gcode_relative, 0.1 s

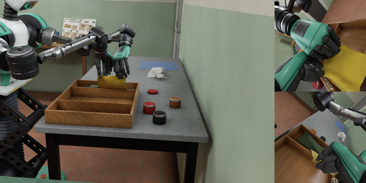R 482 -43 983, 1 -1 -100, 0 100 -1, 0, tips 14 37 126, 22 51 126, 2 50 126, -12 47 122, -27 49 109. L 580 -44 985, 19 -9 -98, 37 93 -1, 0, tips 15 -40 124, 21 -54 126, 5 -54 126, -12 -47 122, -28 -49 109. Base. Camera 732 -1287 1325, -6 95 -32, 100 7 3

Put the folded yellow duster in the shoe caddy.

T1 G91 G1 X0.5 Y-6.4 Z-4.6
T2 G91 G1 X-0.1 Y-6.3 Z-5.5
